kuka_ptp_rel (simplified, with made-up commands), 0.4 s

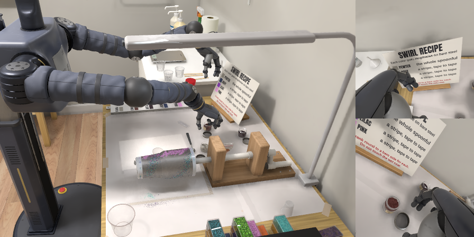R joints 87 5 -116 61 62 -42 70, 681 31 60, 1 6 -100, 99 17 2, 53, tips 15 13 124, 24 81 125, 6 81 125, -10 40 66, -22 39 60. L joints 66 21 -36 69 30 -96 67, 711 215 221, 1 -33 -94, -75 -63 21, 59, tips 15 -10 124, 24 -84 126, 6 -84 125, -10 -40 66, -22 -39 60. Torso joints 663. Base. Camera 458 -1023 811, 7 83 -56, 100 -6 3

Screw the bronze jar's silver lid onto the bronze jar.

R: PTP_REL {A1 -1.10, A2 -3.34, A3 -0.40, A4 -4.80, A5 2.31, A6 -1.44, A7 -3.51}
R: GRIP(53.2)
L: PTP_REL {A1 0.06, A2 -0.01, A3 0.01, A4 -0.12, A5 0.02, A6 0.03, A7 -0.06}
